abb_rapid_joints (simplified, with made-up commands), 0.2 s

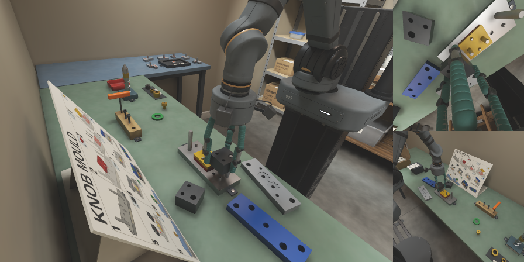R joints -19 23 26 126 -8 33 -14, 506 27 899, 0 1 -100, 0 -100 -1, 68. Torso joints 762. Base. Camera 833 315 1266, -52 -66 -55, -81 58 7
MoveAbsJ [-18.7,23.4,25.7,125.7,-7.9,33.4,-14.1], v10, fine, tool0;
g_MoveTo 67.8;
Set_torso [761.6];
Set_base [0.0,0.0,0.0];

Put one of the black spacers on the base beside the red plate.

MoveAbsJ [-18.8,23.5,26.4,125.8,-7.6,32.4,-13.9], v30, fine, tool0;
g_MoveTo 57.1;
